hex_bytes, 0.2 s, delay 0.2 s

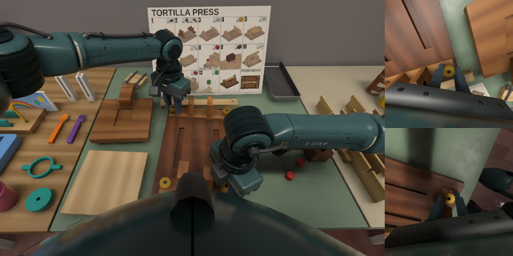R 81 435 178, 0 100 0, 46 0 -89, 27. L -63 439 444, -1 100 0, -82 -1 57, 26. Base. Head 0 51. Camera 503, 0 78 63, 100 0 0

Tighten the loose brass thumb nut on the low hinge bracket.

800800800803801779AA07FF8018008138117829FA800800800800800
